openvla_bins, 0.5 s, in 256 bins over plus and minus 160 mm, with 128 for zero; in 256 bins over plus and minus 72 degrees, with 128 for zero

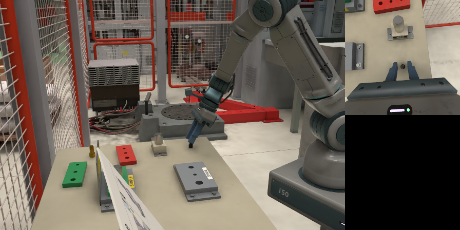R 65 82 1149, -46 87 19, -19 -30 93, 27. Base. Camera 483, -1 -95 -32

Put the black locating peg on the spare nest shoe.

128 131 129 128 128 128 1 128 128 128
